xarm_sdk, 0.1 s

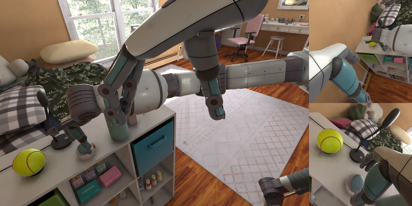R 1044 51 77, 0 0 -100, 82 -58 0, 88, tips 21 4 153, 30 112 155, 6 112 154. L 696 257 395, 0 0 -100, -100 0 0, 119, tips 21 14 152, 30 -130 154, 6 -130 154. Camera 690 455 540, 11 -82 -56, -99 -9 -6
right.set_servo_cartesian([1044.2, 50.9, 77.1, 179.9, -0.2, 54.7])
right.set_gripper_position(629)
right.move_thumb(21.3, 3.9, 152.9)
right.move_index(29.8, 112.3, 154.6)
right.move_middle(5.9, 112.4, 154.5)
left.set_servo_cartesian([695.6, 257.3, 395.4, -180.0, 0.0, -89.9])
left.set_gripper_position(850)
left.move_thumb(21.5, 13.6, 151.9)
left.move_index(29.9, -129.6, 153.6)
left.move_middle(5.8, -130.1, 154.5)

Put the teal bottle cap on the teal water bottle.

right.set_servo_cartesian([1046.9, 45.1, 61.1, 180.0, -0.2, 54.7])
right.set_gripper_position(631)
right.move_thumb(21.4, 3.7, 152.9)
right.move_index(29.8, 112.5, 154.2)
right.move_middle(5.9, 112.6, 154.5)
left.set_servo_cartesian([696.0, 257.4, 395.1, -180.0, 0.0, -89.9])
